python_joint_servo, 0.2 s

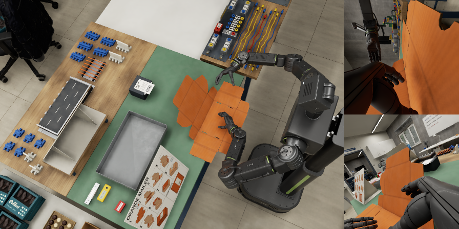R joints 30 46 -35 78 132 -56 -15, 529 -180 137, -29 90 -33, 93 34 10, 81, tips 13 -11 103, 18 88 105, 3 90 106, -11 90 102, -23 87 86. L joints 57 37 -107 112 -29 -48 46, 471 17 29, 76 3 -65, -23 95 -23, 58, tips 13 -3 105, 18 -72 106, 3 -76 105, -10 -77 102, -24 -79 90. Torso joints 783. Base. Camera 266 788 1853, 25 -34 -91, -90 -44 -8
right.servo_j([0.519, 0.803, -0.616, 1.355, 2.305, -0.983, -0.256])
right.gripper.move(0.081)
right.move_thumb(0.013, -0.011, 0.103)
right.move_index(0.018, 0.088, 0.105)
right.move_middle(0.003, 0.090, 0.106)
right.move_ring(-0.011, 0.090, 0.102)
right.move_little(-0.023, 0.087, 0.086)
left.servo_j([0.995, 0.644, -1.870, 1.961, -0.509, -0.830, 0.804])
left.gripper.move(0.058)
left.move_thumb(0.013, -0.003, 0.105)
left.move_index(0.018, -0.072, 0.106)
left.move_middle(0.003, -0.076, 0.105)
left.move_ring(-0.010, -0.077, 0.102)
left.move_little(-0.024, -0.079, 0.090)
torso.move(0.783)
base.move(0.000, 0.000, 0.000)

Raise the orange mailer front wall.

right.servo_j([0.619, 0.799, -0.715, 1.432, 2.118, -0.962, -0.289])
right.move_thumb(0.013, -0.010, 0.103)
right.move_index(0.018, 0.089, 0.104)
right.move_middle(0.003, 0.089, 0.106)
right.move_little(-0.024, 0.088, 0.086)
left.servo_j([0.821, 0.682, -1.779, 2.038, -0.696, -0.976, 1.026])
left.gripper.move(0.042)
left.move_thumb(0.012, -0.013, 0.104)
left.move_index(0.018, -0.068, 0.105)
left.move_middle(0.003, -0.065, 0.105)
left.move_ring(-0.010, -0.066, 0.102)
left.move_little(-0.023, -0.070, 0.091)
